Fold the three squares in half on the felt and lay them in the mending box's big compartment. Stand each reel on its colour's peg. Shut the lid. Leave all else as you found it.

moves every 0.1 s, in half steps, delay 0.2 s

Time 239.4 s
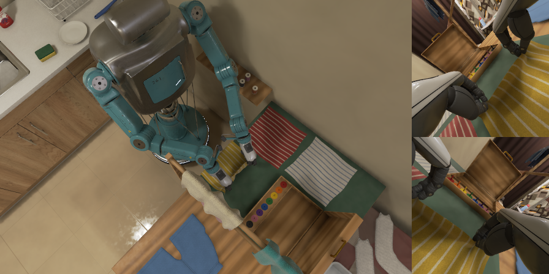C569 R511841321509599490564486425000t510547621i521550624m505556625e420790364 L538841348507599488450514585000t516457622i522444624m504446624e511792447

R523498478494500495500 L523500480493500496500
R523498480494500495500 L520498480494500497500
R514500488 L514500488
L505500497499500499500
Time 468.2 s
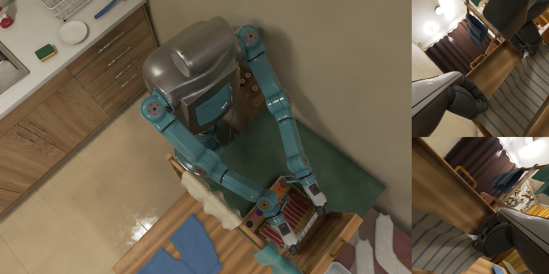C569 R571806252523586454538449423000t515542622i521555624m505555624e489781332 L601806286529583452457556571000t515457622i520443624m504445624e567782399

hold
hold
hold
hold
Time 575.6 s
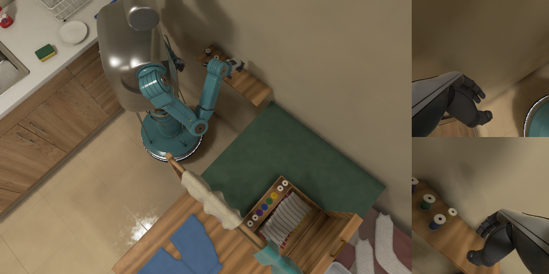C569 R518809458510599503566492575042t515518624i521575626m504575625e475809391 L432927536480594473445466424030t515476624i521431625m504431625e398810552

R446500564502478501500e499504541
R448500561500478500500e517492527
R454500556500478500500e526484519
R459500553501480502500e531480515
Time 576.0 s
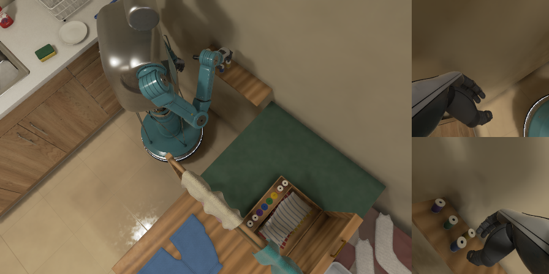C569 R506809473510599504553491584042t515518624i521575626m504575625e476810399 L432927536480594473445466424030t515476624i521431625m504431625e398810552

R462500550501482502500e532480513
R465504545500484500500e529480514
R470506544500486500500e525482515
R472508542502486501500e523482516
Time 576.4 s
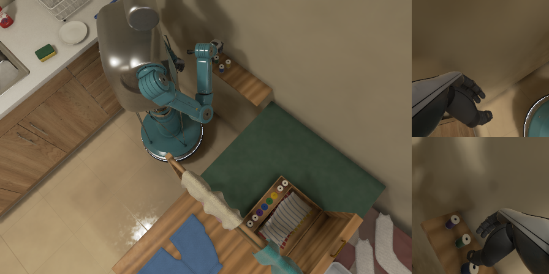C569 R496809485509599505539492592042t515518624i521575626m504575625e483805402 L432927536480594473445466424030t515476624i521431625m504431625e398810552

R473510538502486501500e512490518
R476512537502486501500
R476512535500486500500
R482514530500486500500
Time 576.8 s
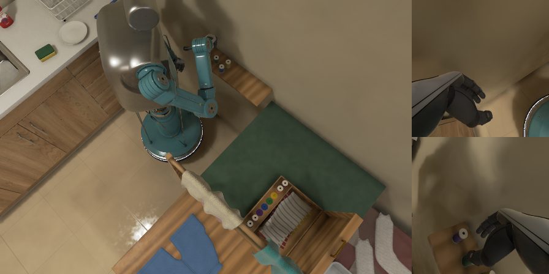C569 R491811493508599507531491595042t515518624i521575626m504575625e486803407 L432927536480594473445466424030t515476624i521431625m504431625e398810552

R488508520
hold
hold
hold
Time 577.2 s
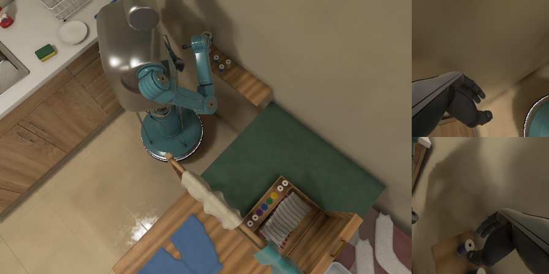C569 R488813498508599507524491597042t515518624i521575626m504575625e485803409 L432927536480594473445466424030t515476624i521431625m504431625e398810552

R500510500
R500520500
R500524500
R500524500
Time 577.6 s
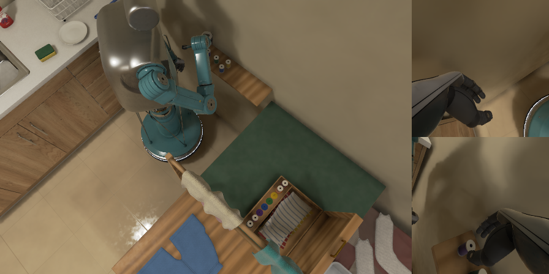C569 R488815498507599507524491597042t515518624i521575626m504575625e484804409 L432927536480594473445466424030t515476624i521431625m504431625e398810552

R499524502
R499524502
R500522500
R500520500
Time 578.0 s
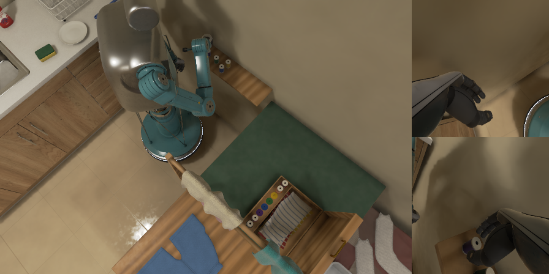C569 R488820499507599507524491597042t515518624i521575626m504575625e482805407 L432927536480594473445466424030t515476624i521431625m504431625e398810552

R500514500
hold
hold
Rt500502500i500496500m500497500
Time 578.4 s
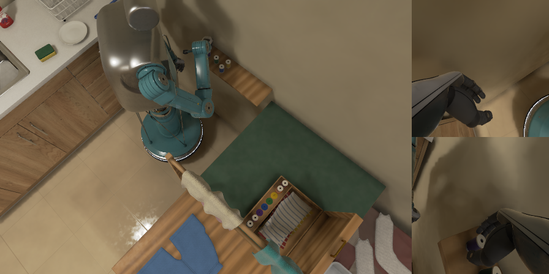C569 R488823499507599507524491597042t515518624i521575626m504575625e481806406 L432927536480594473445466424030t515476624i521431625m504431625e398810552

Rt500505500i500493500m500495500
Rm500495500
Rt500504500i500493500m500495500
Rt500503500i500493500m500495500
Rt500503500i500493499m500495500
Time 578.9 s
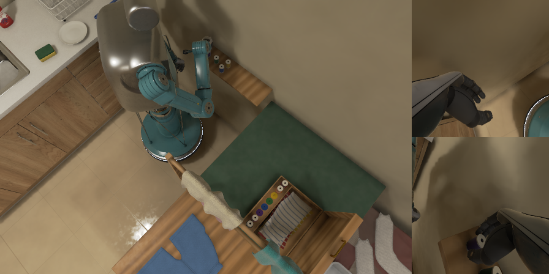C569 R488823499507599507524491597032t515523624i521569626m504570625e481806406 L432927536480594473445466424030t515476624i521431625m504431625e398810552

Rt500504500i500493499m500495500
Rt500504500i500494500m500495500
Rt500499500i501500500m500495500
Rm500495500
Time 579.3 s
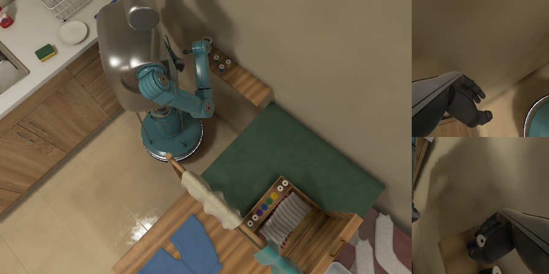C569 R488823499507599507524491597022t515525624i521562626m504564625e481806406 L432927536480594473445466424030t515476624i521431625m504431625e398810552

Rt500503500i500496499m500500499
Rt500509499i499493499m500500499
Ri499494499
Rt501508498m500498499
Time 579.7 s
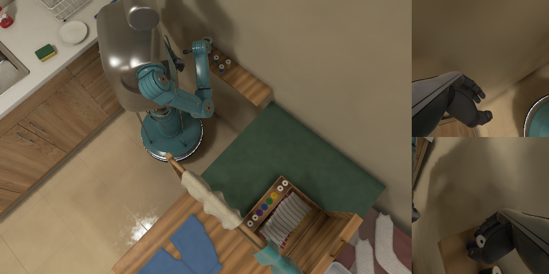C569 R488823499507599507524491597021t515525625i521560626m504562625e481806406 L432927536480594473445466424030t515476624i521431625m504431625e398810552

Rt501508498i500494498
hold
hold
R500484500
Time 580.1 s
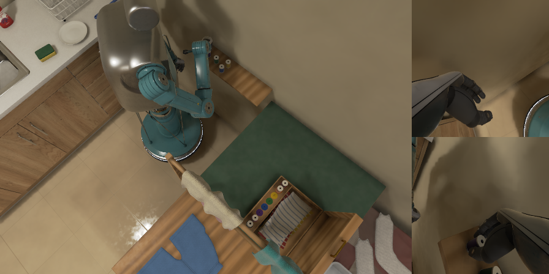C569 R488823499507599507524491597021t515526624i521560626m504562625e481806406 L432927536480594473445466424030t515476624i521431625m504431625e398810552

R498468499t502509498i499494498
R498460499
R499462498i499493498
R505464491500504500500
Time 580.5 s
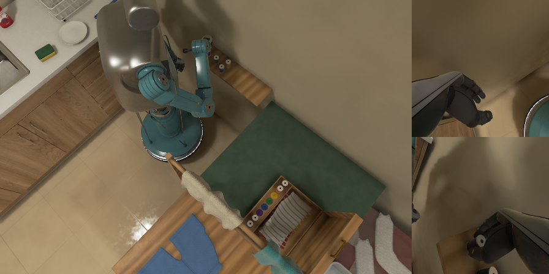C569 R487818499507599507524491597020t515526624i521560626m504562625e483805408 L432927536480594473445466424030t515476624i521431625m504431625e398810552

R510464480499508502500t501509498
R518470470500510500500
R524478463500512500500
R529488460500518500500t501510498e517490469
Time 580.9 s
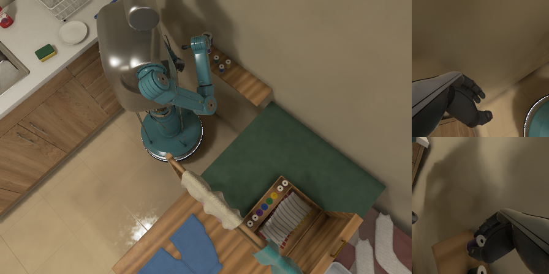C569 R489810495508599507528491595020t515526624i521560626m504562625e485803407 L432927536480594473445466424030t515476624i521431625m504431625e398810552

R532496457498524499500e514492464
R538500452498526499500i500492498
R541500449500526500500
R546502444500526500500i500492497
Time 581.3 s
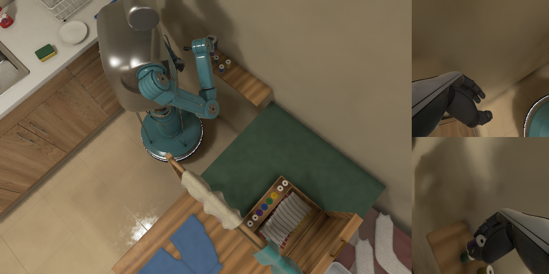C569 R497808485509599506543491590020t515526624i521560626m504562625e487802400 L432927536480594473445466424030t515476624i521431625m504431625e398810552

R552502439500526500500i499492497
R556502436500526500500
R559500433500526500500
R562500432498526499500
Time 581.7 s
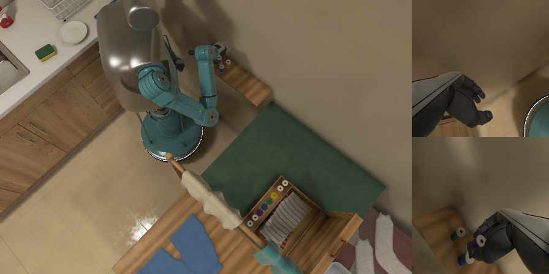C569 R506809474509599505558491581020t514526624i522560626m504562625e486802389 L432927536480594473445466424030t515476624i521431625m504431625e398810552

R563502428498526499500
R565502426500526500500
R566502425500526500500
R566504425500526500500
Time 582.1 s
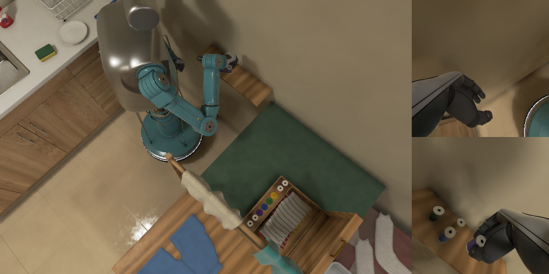C569 R519809459510599502572491568020t514526624i521560626m504562625e485799377 L432927536480594473445466424030t515476624i521431625m504431625e398810552

R568502425500526500500
R566502425498526499500
R564502424498526499500
R561502425501526498500
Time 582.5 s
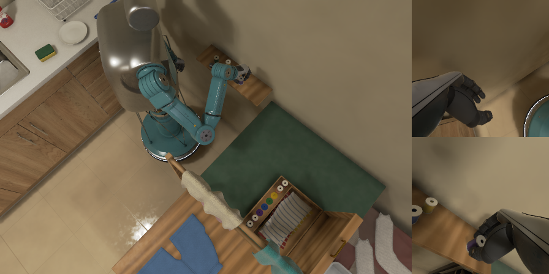C569 R533809442510600501584492553020t514526624i521560626m504562625e483796368 L432927536480594473445466424030t515476624i521431625m504431625e398810552

R559502427501526498500
R557502428498526499500
R554502430498526499500
R547502432500526500500t503511498m500498500e497484479
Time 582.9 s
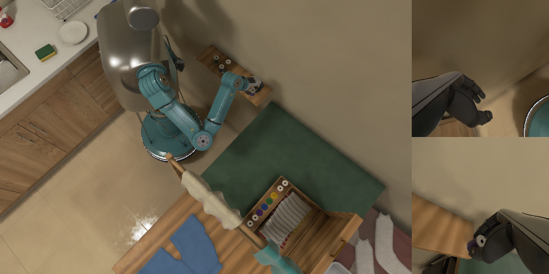C569 R548810424509600498594492534020t514526624i521560626m504562625e481793362 L432927536480594473445466424030t515476624i521431625m504431625e398810552

R542504435500526500500
R538502436499524498500
R532504436499520498500
R527504431500520500500
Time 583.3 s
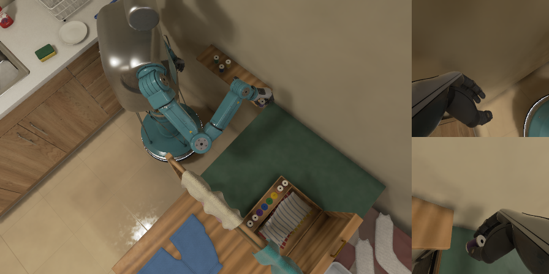C569 R557811409509600496598492516020t515526625i521560626m504562625e481790358 L432927536480594473445466424030t515476624i521431625m504431625e398810552

R522506425500520500500
R515506421500520500500
R510504424500520500500
R507502450
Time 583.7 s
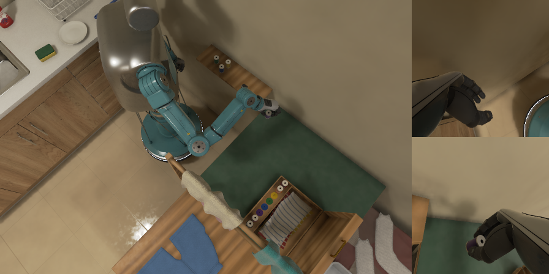C569 R562812393508600495600492501020t516526625i521560626m504562625e478787353 L432927536480594473445466424030t515476624i521431625m504431625e398810552

R503502482498504499500
hold
R499500502
hold
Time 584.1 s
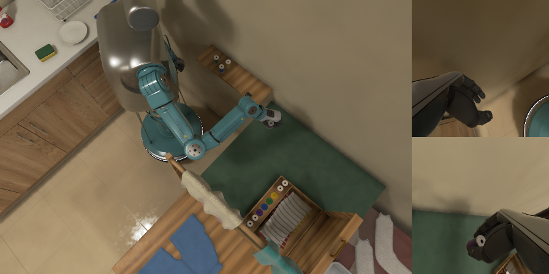C569 R563812387508599494600492495020t516526625i521560626m504562625e476786351 L432927536480594473445466424030t515476624i521431625m504431625e398810552

Rt501510497e498516514
Re497534528
Re496544538
Re495542542
